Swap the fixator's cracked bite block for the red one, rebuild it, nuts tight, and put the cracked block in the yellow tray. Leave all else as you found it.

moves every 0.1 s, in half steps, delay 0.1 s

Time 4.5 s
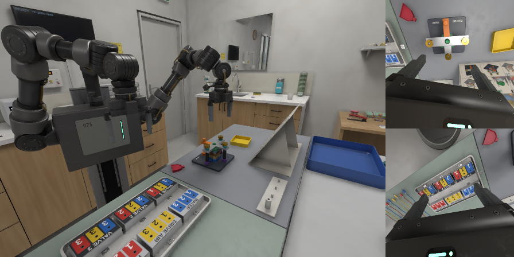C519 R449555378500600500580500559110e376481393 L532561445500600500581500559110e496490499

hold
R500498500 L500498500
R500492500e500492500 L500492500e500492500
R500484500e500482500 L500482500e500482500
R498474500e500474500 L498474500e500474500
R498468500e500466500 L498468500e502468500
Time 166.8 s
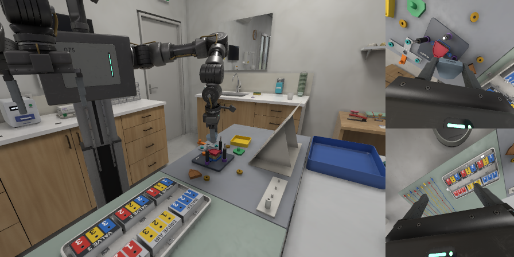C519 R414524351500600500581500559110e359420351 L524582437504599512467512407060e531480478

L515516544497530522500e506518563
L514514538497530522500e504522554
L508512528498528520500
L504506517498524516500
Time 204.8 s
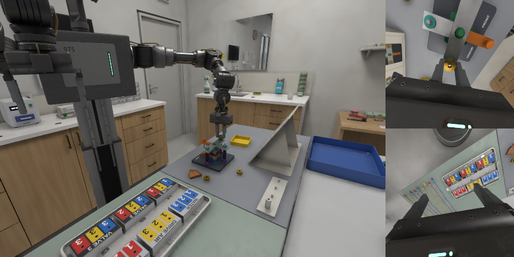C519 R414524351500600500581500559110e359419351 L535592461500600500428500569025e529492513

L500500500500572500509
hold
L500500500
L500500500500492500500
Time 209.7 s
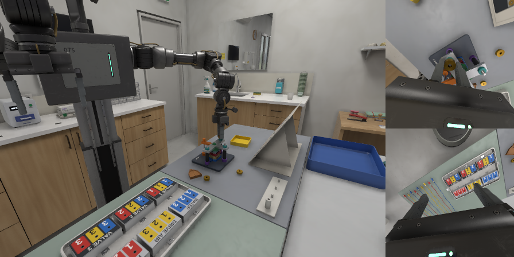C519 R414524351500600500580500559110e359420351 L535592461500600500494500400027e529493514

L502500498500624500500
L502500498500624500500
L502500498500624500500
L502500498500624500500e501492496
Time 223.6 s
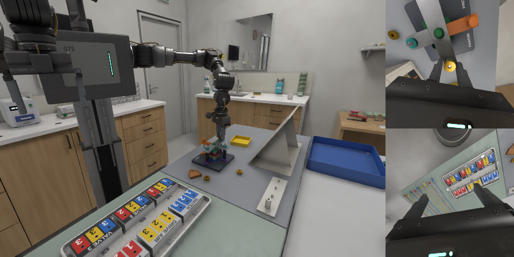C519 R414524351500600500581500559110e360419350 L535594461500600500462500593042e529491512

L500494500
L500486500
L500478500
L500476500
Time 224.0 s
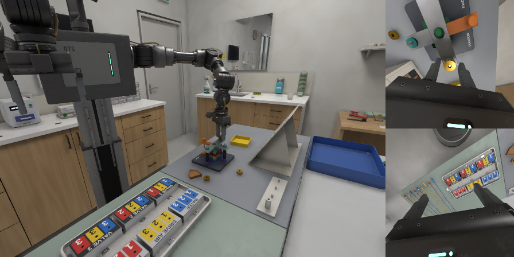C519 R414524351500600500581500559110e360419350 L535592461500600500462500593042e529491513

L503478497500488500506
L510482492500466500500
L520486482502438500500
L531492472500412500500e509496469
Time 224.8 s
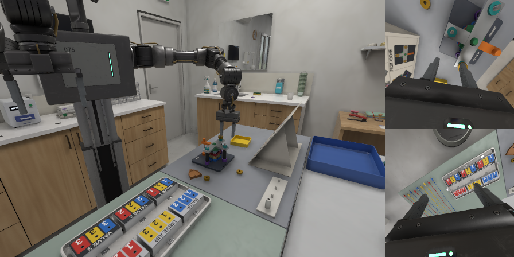C519 R414524351500600500580500559110e359420351 L545588451500600500404500528048e531490501

L532524429500392500500
L525532426500390498500
L515540423500390498500
L507550422500390498500
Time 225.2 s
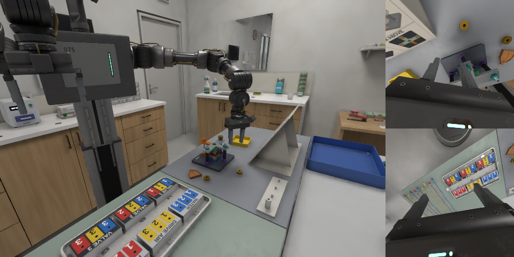C519 R414524351500600500581500559110e359420351 L551593436499600500413500451048e531497484

L502554427500390498500
L496556436500390498500
L495548450498404498500
L494536464498426500500
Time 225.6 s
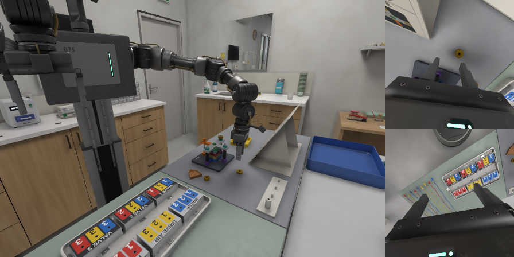C519 R414524351500600500581500559110e359420351 L551605421500600500473500404048e527509468

L495520478500452500500
L496510489500476500500
L499506496500490498500
hold
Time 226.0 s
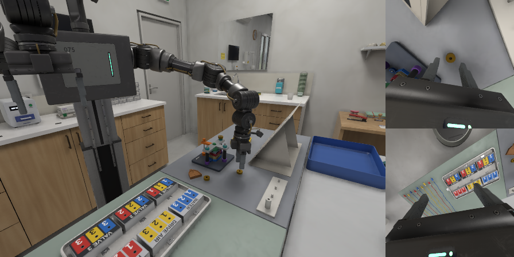C519 R414524351500600500580500559110e359420351 L551609417500600500503500400048e525512465

hold
hold
L500512498
L500528498
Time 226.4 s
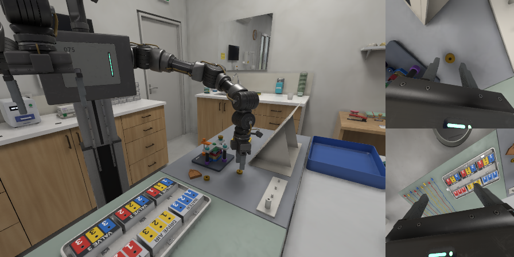C519 R414524351500600500581500559110e359420351 L551610417500600500504500400048e525512464

L500538498
L500538500
L500530500
L500520500498500500460
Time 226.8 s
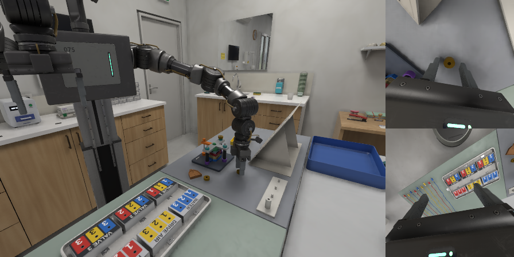C519 R414524351500600500581500559110e359420351 L551617417500600500503500400048e523517461

L500510500500500500460
L498504500500500500460
hold
L500500500500500500466
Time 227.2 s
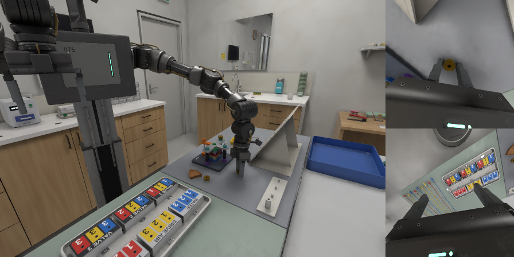C519 R414524351500600500581500559110e359420351 L551619417500600500503500400025e522518460

hold
hold
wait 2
L500490500
L500480502500496500500
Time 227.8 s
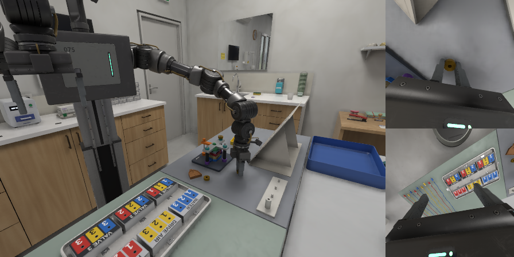C519 R414524351500600500581500559110e359420351 L551618417500600500503500400025e522518461

L497468503500478500500e512480519
L494460509500454500500e516476528
L490452516500424500500
L487446524500404500500
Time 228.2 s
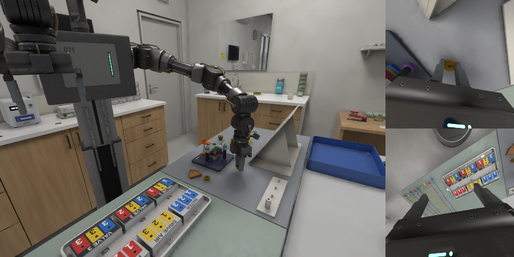C519 R414524351500600500580500559110e359420351 L550610418500600500534500406025e526513467

L483442529500394502500
L480442533500392502500e516476557
L478442534500390500500e518456549
L476442534500390500500e517446545
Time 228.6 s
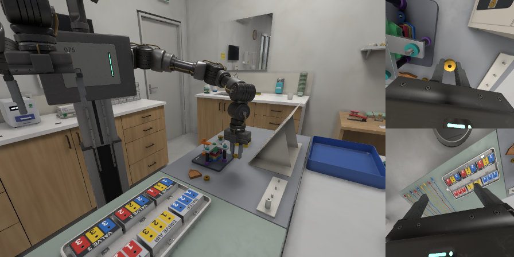C519 R414524351500600500581500559110e359420351 L546598425501600499590499457025e529508479

L476446536502392502500e514442540
L477452538502390502500e510450539
L478458536500388502500e508454539
L478466536500390502500e504460536
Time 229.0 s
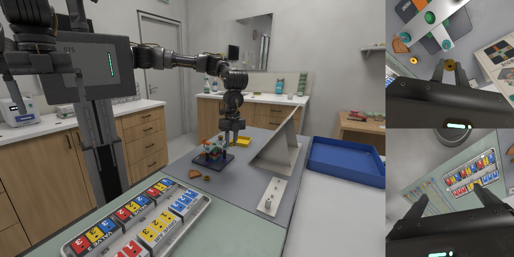C519 R414524351500600500581500559110e359420351 L541588432501600500594499534025e532497488

L480472533500392502500e503474531
L484476525500396500500e500486529
L487482520502412500500
L492484510500436500500e502490511
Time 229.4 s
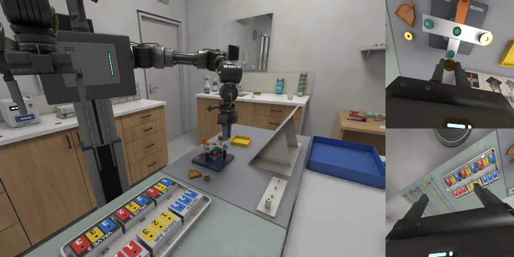C519 R414524351500600500580500559110e359420351 L538583437501600500554500584025e532494493

L494492507500464500500e501488506
L497492503500484500500e502488500
hold
L500500502
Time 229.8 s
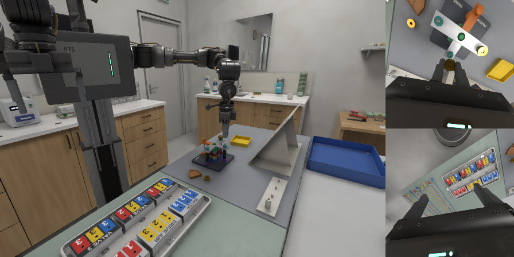C519 R414524351500600500581500559110e359419351 L537582439500600500533500595025e532491495

hold
hold
L498500500
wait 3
L500508500
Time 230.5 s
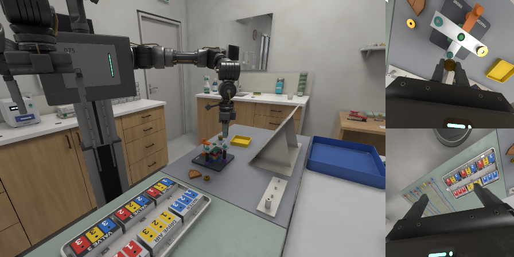C519 R414524351500600500581500559110e359420351 L537581439500600500533500595025e532491495

L498516502
L498524502
L500526500
L500528500
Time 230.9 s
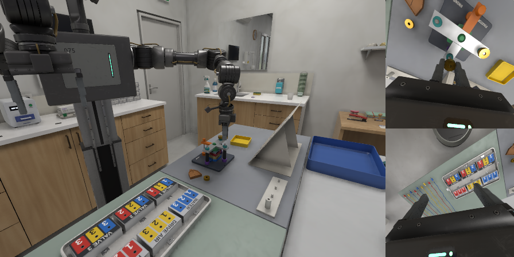C519 R414524351500600500580500559110e359420351 L537586439500600500533500595025e532494494

L500526500
L500524500
L500520500
L498514500
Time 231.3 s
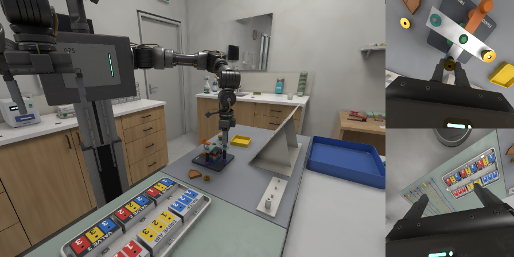C519 R414524351500600500581500559110e359420351 L537591439500600500533500595025e532496493

L498508500
L498504500
L498502500
hold
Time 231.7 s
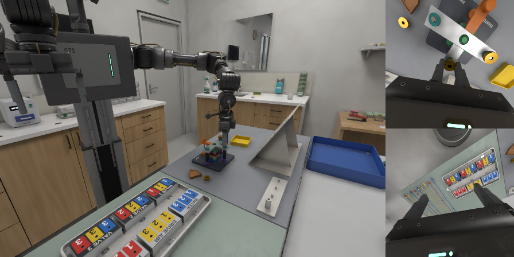C519 R414524351500600500580500559110e359420351 L537592439500600500533500595025e532497493

hold
L498502500500548500500
L498502500500596500500e500488498
L498502500500618500500
L498502500500620500500
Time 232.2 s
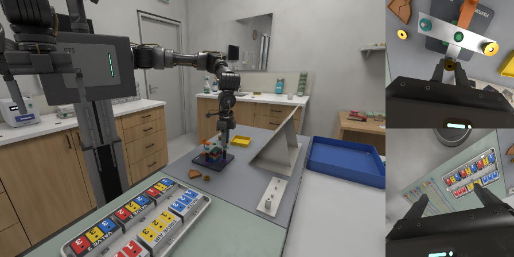C519 R414524351500600500580500559110e359420351 L537592439501600500561500579025e532496493

L500502500500622500500
L500502500500622500500e501488494
L500502500500622500500
L500502500500622500500
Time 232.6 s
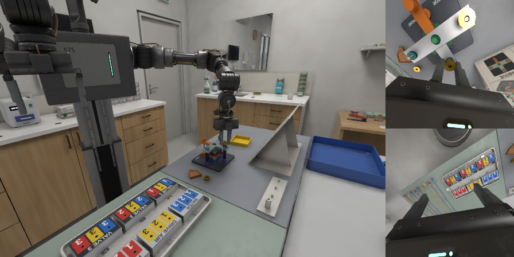C519 R414524351500600500581500559110e359420351 L537592439500600500600500505025e532494492

L500502500500622500500e502490490
L500502500500620500500
L500502500500620500500
L500502500500620500500e503486488
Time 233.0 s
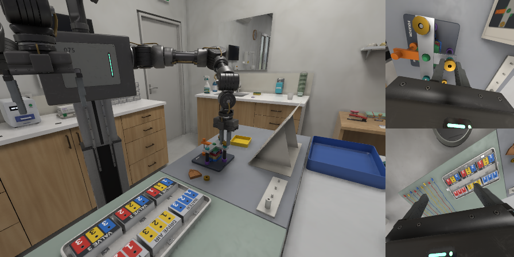C519 R414524351500600500580500559110e359420351 L537592439500600499560500420025e532491491

L500502500500622500500
L500502500500620500500
L500502498500620500500e499500496
L500502498500622500500
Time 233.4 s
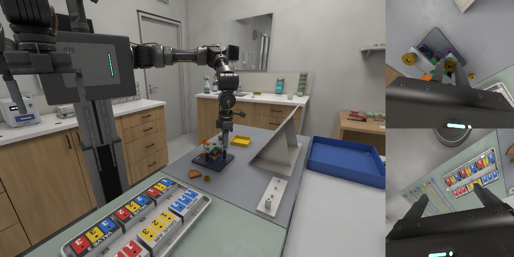C519 R414524351500600500581500559110e359420351 L537592439500600500488500401025e532488489

L500502498500622500500
Re500500500 L500502498500620500500e500504500
L500502498500620500500
L500502498500622500500
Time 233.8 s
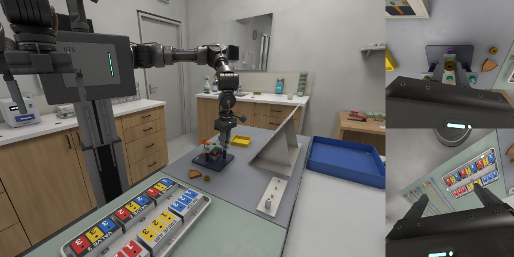C519 R414524351500600500580500559110e359420351 L537592439500600500411500454025e532489489

Re500500500 L500502498500620500500e500504500
L500502498500622500500
L500502498500620500500
Re500500500 L498502498500620500500e500502500
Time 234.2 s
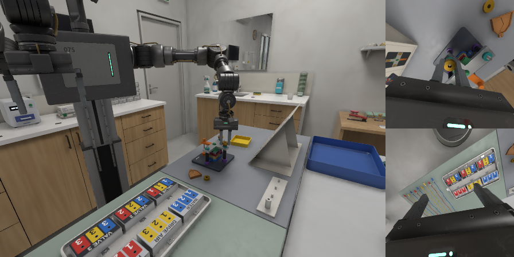C519 R414524351500600500580500559110e359420351 L537592439500600500408500539025e532488489

L498502498500620500500
L498502498500614500510
L498502498500574500509
L498502500500530500500
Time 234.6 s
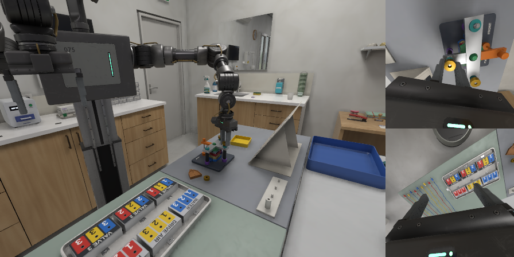C519 R414524351500600500581500559110e359420351 L537592439500600500465500594026e532488488

hold
L500500500500490500500
L500498500500448500500
L500496500500404500500
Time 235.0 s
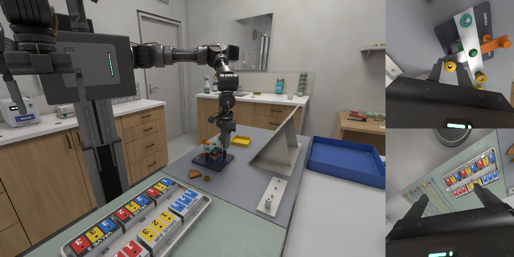C519 R414524351500600500581500559110e359420351 L537593439500600500464500593034e532489489

L500498500500382500500
L500500500500378500500e501510504
Re500500500 L500500500500374500500
L500498500500374500500
